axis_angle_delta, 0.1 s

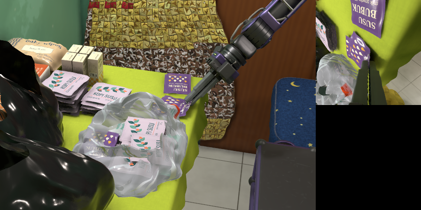R 499 -58 21, 60 49 -64, -70 -8 -71, 2. Camera 382 1040 724, 15 -82 -55, -98 -20 3

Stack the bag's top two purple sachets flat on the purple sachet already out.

position: 0.2 0.0 0.2; rotation: -0.01 0.88 0.48 0.1; gripper: 1.2
